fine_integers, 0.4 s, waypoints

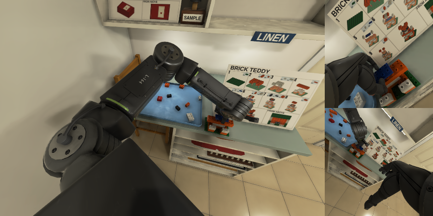R 351 -241 295, 0 0 -100, 92 39 0, 81, tips 13 -10 103, 18 89 104, 3 90 105, -11 90 102, -24 88 86. L 565 54 80, 2 -4 -100, -90 -43 0, 16, tips 14 -19 91, 14 -58 92, 6 -37 54, -9 -35 48, -18 -35 43. Base. Head 43 49. Camera 110 52 541, 48 45 -75, 68 -73 0
35111,-24101,29537,17347,26164,37,8060,1257,-1040,10328,1774,8902,10426,332,8964,10527,-1053,8993,10217,-2366,8786,8575,56487,5397,7966,26384,-16679,610,1632,1413,-1875,9075,1403,-5817,9179,553,-3717,5421,-890,-3543,4839,-1828,-3475,4340,0,0,0,7491,8488

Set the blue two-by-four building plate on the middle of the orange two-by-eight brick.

35109,-24149,29526,17347,26164,37,8060,1252,-1034,10329,1776,8898,10428,330,8961,10529,-1056,8989,10218,-2368,8783,8577,56489,5367,6767,26322,-16673,663,146,1377,-2188,8932,1438,-5256,9017,556,-3719,5414,-905,-3558,4830,-1777,-3397,4402,8,-11,1,7472,8495
